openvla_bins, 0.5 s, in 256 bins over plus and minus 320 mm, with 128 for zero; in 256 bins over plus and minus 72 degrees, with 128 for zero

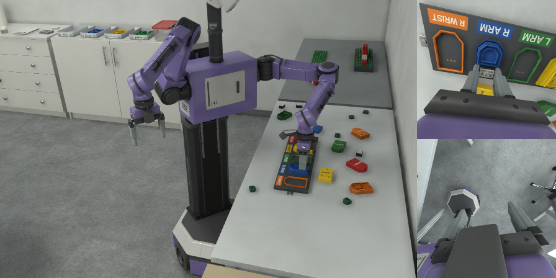R -213 -5 1502, 5 88 48, -89 25 -37, 94. L 391 103 1738, 5 88 47, 30 -47 83, 33. Base. Camera 1778, -5 -87 -48

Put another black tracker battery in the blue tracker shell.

128 128 128 128 128 128 255 128 123 126 128 128 128 0 128 128 128
